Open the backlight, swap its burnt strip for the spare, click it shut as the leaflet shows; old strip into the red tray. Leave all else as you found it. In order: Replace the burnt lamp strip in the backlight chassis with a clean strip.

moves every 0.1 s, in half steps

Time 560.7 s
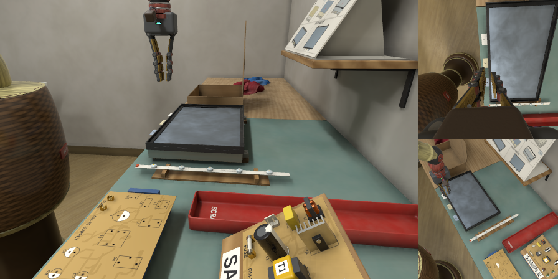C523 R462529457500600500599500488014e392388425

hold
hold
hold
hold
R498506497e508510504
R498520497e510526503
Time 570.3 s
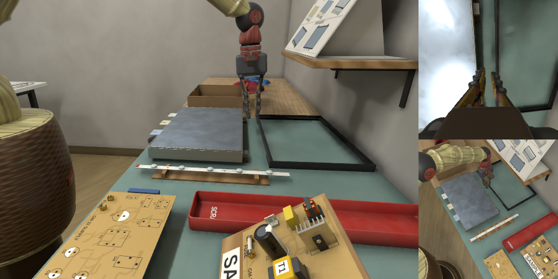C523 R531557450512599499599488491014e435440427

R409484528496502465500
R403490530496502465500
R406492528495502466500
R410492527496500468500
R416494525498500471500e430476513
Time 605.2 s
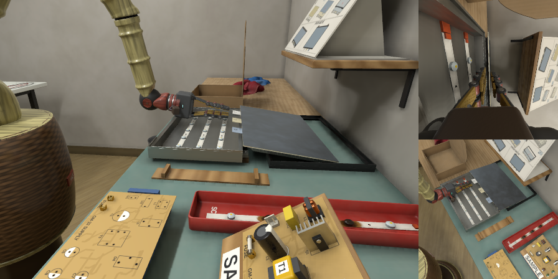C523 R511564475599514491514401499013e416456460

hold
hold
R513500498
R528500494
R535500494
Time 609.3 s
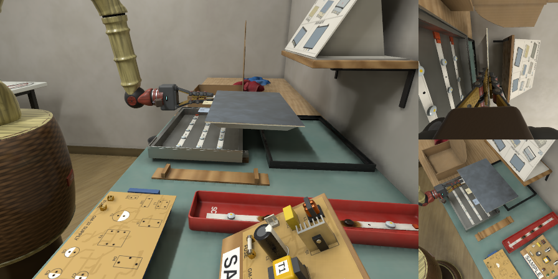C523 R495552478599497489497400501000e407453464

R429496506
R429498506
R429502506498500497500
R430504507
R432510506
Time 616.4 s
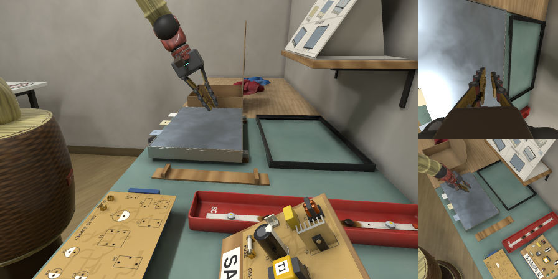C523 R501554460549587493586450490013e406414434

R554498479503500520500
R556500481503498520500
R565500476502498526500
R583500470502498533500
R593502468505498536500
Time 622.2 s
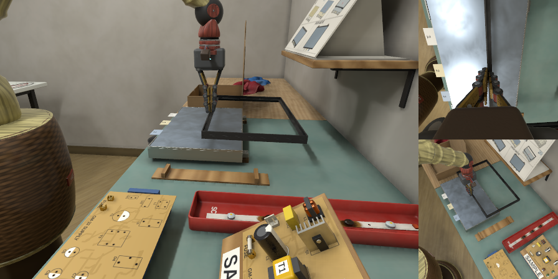C523 R496554452502600500599498489002e417418427

R390496507501502502500
R390496507
R395498506
R412502506501502504500
R434506502
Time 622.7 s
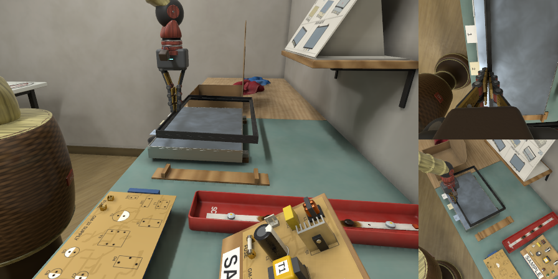C523 R468554455501600500599499487002e401409426

R464514502502500503500
R484518499502500503500
R496510498
hold
R499496498502500499500
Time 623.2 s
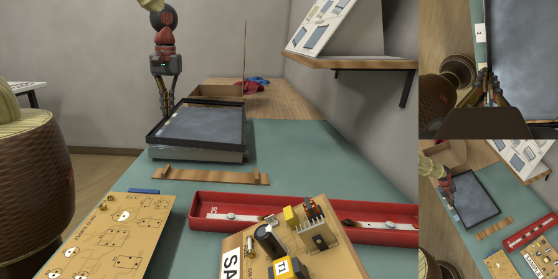C523 R463558455498600502599502487002e401409427

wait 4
R500496497
hold
hold
hold
R499504496
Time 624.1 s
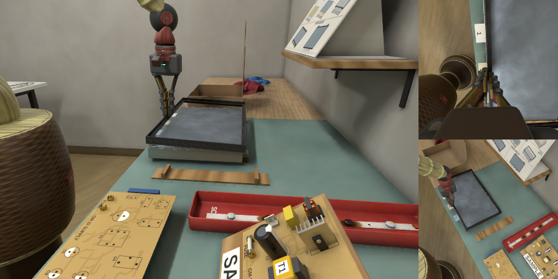C523 R463558455498600502599502487002e402409427

R499512498
R498512504499500498500
R497504510497500500500
R490500507
R485500504497498502500
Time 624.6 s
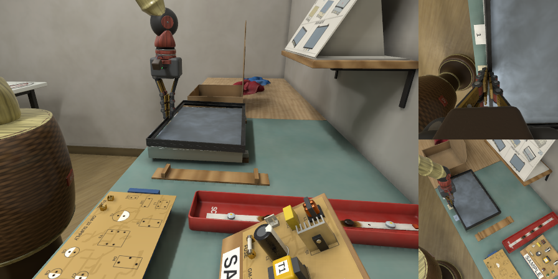C523 R463561457499600501599502487002e403410429

R486504498
R492508496500500503500
R493510498
R495510496
R495506496
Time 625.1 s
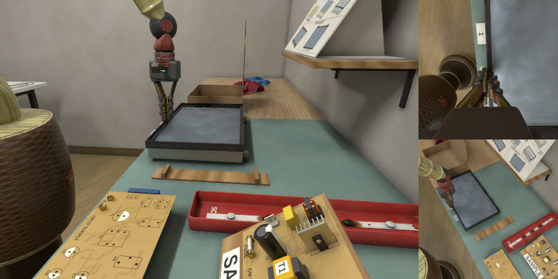C523 R462563457498600500599502488002e404411430

hold
hold
R496498498500500497500
R499496498499500496510
R499496498500500497509
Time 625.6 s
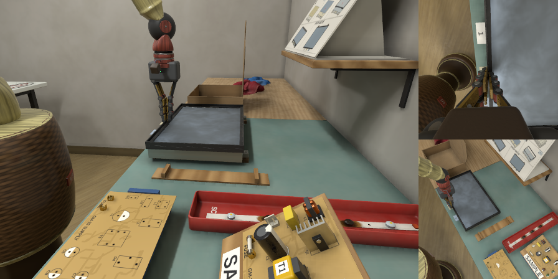C523 R462564457500600499599500487002e404411430

hold
R499496498
hold
hold
R500494497
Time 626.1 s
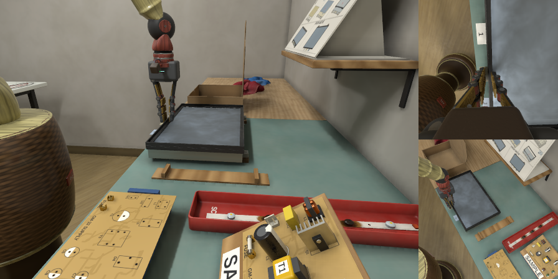C523 R462563457500600500599500488015e404411430

R500474497
R502452493500502500503
R515450474500510500500
R532464453500518500500
R551482434500528500500
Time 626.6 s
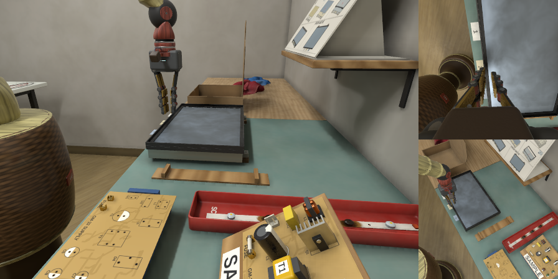C523 R466554452500600500598500481017e400408425

R561494422500534500500
R562500416500536500500
R564498415500536500500
R562500416497536500500
R564500415497536500500
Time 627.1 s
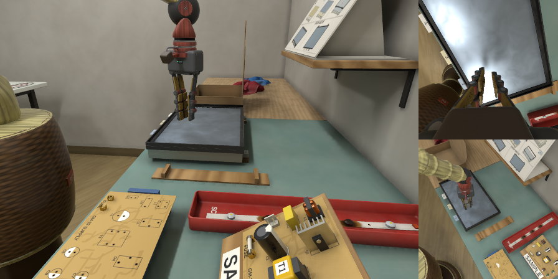C523 R483554430499600501587501450018e409412416

R564500415499536498500
R564500415499536498500
R561500414499536498500
R564500415499534498500
R564500415497534500500
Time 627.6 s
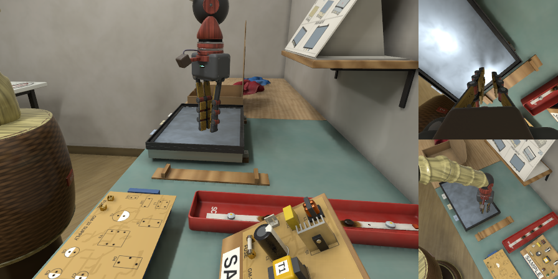C523 R500555407499600501565501424018e420418405

R565500416496536498500
R563500418498536497500
R563500418499536498500
R563500418499536498500
R563500418499536498500
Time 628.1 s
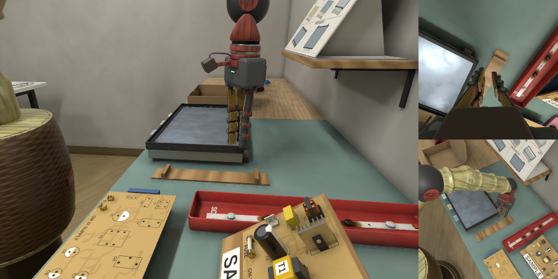C523 R517556384499600501537501407018e431428395

R563498418499536498500
R562500419499536498500
R562500419499536498500
R562500419496534498500
R561502422496534498500
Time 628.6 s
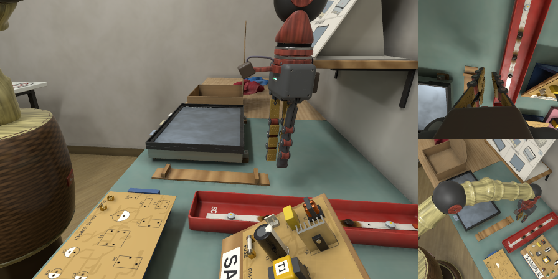C523 R535556361499600500504500400018e442444383

R554508429499532498500
R534518455499522498500
R511528482
R500516500
R498502504
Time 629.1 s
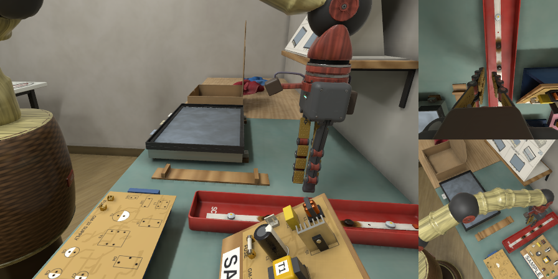C523 R543562350499600500487500401018e448457377

hold
hold
hold
hold
hold
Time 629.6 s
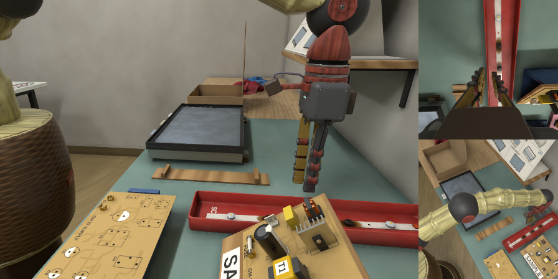C523 R543562350499600500488500401018e448456378

R495494504
hold
R495496504
hold
hold
R497514502
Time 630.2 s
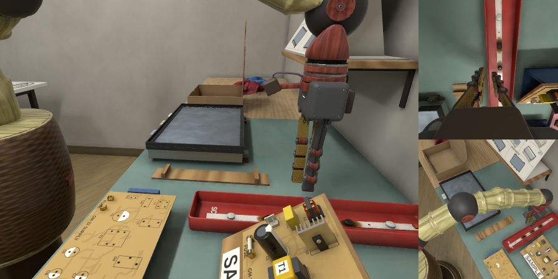C523 R543562351500600500488500401018e447456378

R498532504
R497548502
R498546501
R496536501
R497522502
